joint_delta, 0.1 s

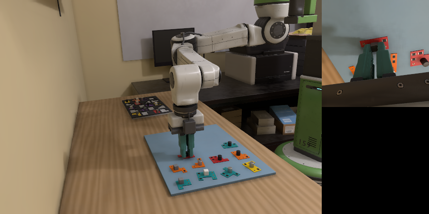R joints 21 84 -98 95 83 -82 1, 867 196 27, 0 0 -100, -96 27 0, 11. Torso joints 393. Base. Camera 1226 793 404, -41 -86 -32, -89 45 -6

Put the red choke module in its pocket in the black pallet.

R502501501504501499502496 B500500500
